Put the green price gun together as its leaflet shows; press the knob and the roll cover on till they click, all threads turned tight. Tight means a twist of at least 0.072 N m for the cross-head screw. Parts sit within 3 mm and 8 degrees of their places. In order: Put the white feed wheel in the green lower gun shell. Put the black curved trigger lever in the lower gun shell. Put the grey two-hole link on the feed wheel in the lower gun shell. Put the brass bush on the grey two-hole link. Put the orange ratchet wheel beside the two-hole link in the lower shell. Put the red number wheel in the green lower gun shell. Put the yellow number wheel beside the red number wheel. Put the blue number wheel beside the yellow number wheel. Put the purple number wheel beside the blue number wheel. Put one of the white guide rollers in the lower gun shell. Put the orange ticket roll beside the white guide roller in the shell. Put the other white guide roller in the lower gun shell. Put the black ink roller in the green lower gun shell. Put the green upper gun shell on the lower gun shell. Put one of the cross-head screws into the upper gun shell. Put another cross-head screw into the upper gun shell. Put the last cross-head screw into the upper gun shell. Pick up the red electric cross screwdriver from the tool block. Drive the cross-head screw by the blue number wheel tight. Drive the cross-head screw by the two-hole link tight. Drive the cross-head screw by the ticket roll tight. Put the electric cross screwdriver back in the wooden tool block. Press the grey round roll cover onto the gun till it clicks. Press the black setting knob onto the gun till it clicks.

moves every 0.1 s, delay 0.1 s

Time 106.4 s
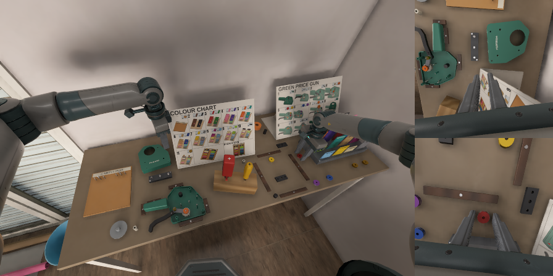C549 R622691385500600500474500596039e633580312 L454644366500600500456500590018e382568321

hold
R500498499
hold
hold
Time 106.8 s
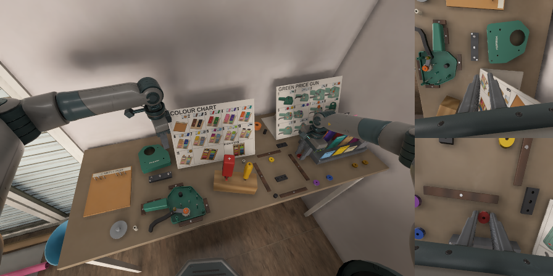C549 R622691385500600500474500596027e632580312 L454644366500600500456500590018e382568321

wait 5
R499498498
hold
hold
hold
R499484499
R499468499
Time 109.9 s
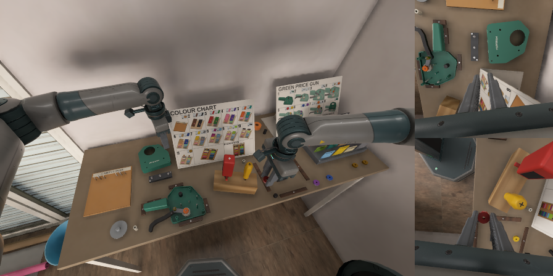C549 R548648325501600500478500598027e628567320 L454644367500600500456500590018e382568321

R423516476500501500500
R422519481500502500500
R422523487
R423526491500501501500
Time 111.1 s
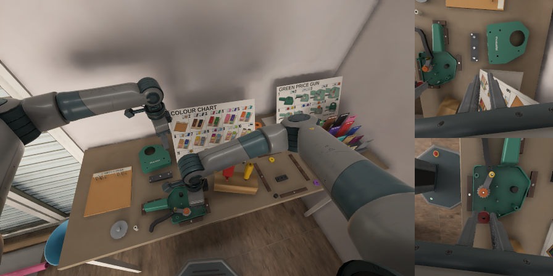C549 R488676315501600500482500598027e568595337 L454645366500600500456500590018e383568321

R501502499
hold
hold
hold
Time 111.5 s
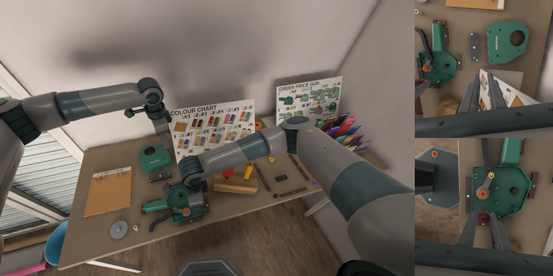C549 R488677315501600500482500598027e568595337 L454645366500600500456500590018e383568321

hold
hold
R503500500
hold
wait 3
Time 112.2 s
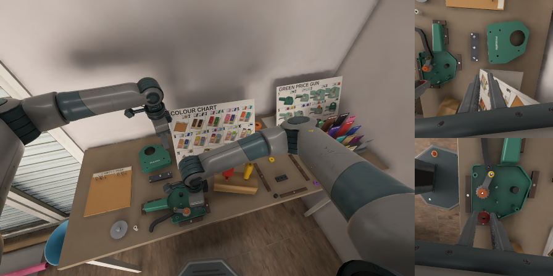C549 R489677316501600500482500598027e569595337 L454645366500600500456500590018e383568321

hold
R500500499
R500501499500500501500
R500502499
R501503499
R501503499
R501503499
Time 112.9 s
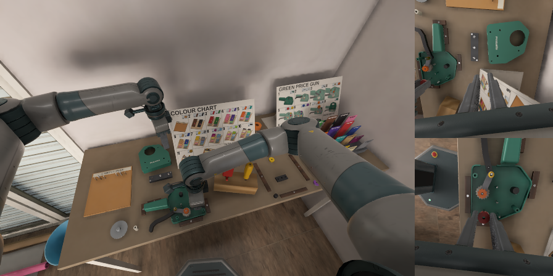C549 R488678316500600500482500598027e569596336 L454645366500600500456500590018e383568321

R501502499
R501503499
R501504499
R501506499
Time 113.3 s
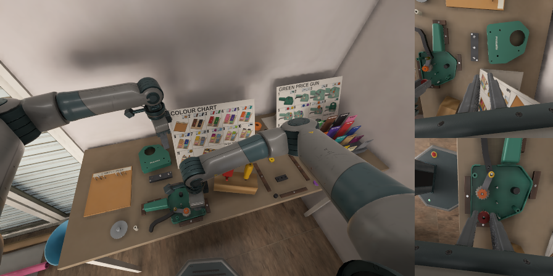C549 R488679316500600500482500598027e569597336 L454645366500600500456500590018e383568321

R501506499
R501506499
R501506499
R501506499
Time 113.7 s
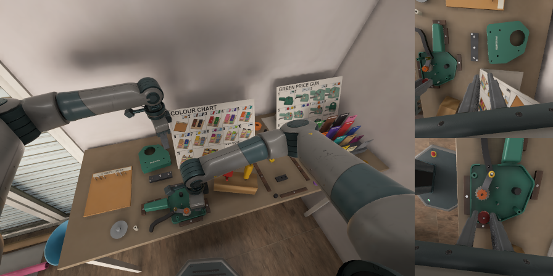C549 R488681316500600500482500598027e569598336 L454645366500600500456500590018e383568321

R500507499
R500507499
R500507499
R501506499
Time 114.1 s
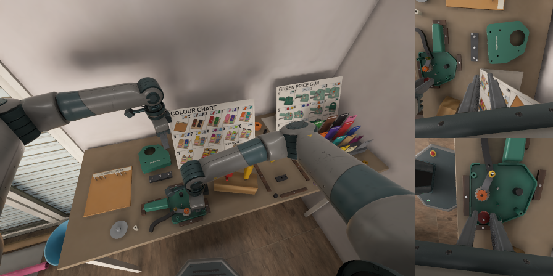C549 R488684316500600500482500598027e569599335 L454645366500600500456500590018e383568321

R501506499
R501506499
R501506499
R501507499
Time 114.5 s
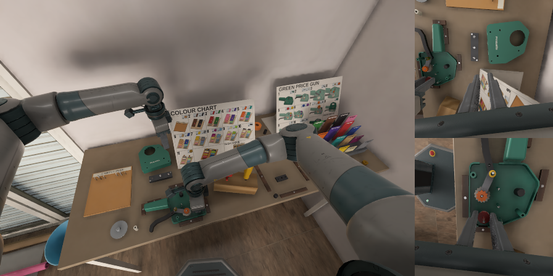C549 R488686316500600500482500598027e569601334 L454645366500600500456500590018e383568321

R501507499
R501507499
R500506499
R500504499
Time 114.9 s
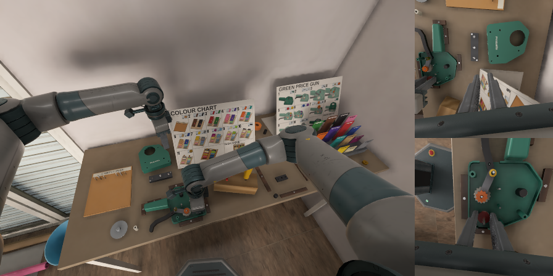C549 R489689316500600500482500598027e569602333 L454645366500600500456500590018e383568321

hold
hold
hold
hold
R501500499500500500510
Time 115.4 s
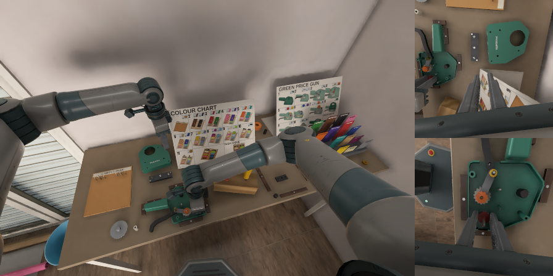C549 R488690316500600500482500598027e569602333 L454645366500600500456500590018e383568321

R501500499500500500505
hold
hold
R501493499
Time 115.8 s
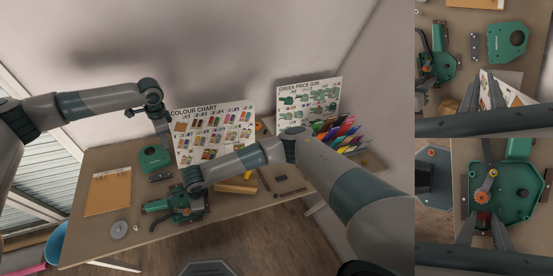C549 R488690316500600500482500598032e569602333 L454645366500600500456500590018e383568321

R501482499
R501470499
R501463499500499500500
R507458499500494500500
